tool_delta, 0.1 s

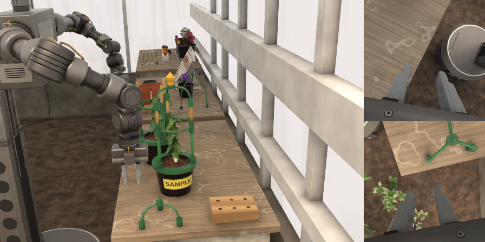R -182 603 1136, -1 100 0, 100 1 6, 30. L -347 584 2046, 16 87 -47, -95 0 -32, 40. Base. Camera 805, -1 34 94, 100 4 0

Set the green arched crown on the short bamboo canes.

R498498500500500500500 L501500500500500500500 B500500511
